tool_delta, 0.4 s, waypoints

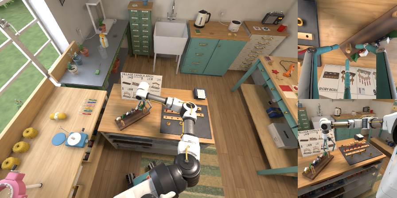R -31 1046 597, 2 100 -4, -86 4 51, 64, tips 0 -39 199, 33 19 199, -33 19 200. Base. Camera 1174, 1 83 56, 100 -1 0

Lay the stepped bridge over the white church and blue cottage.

R403391472498499549500t500500500i500500500m500500500 B500500500
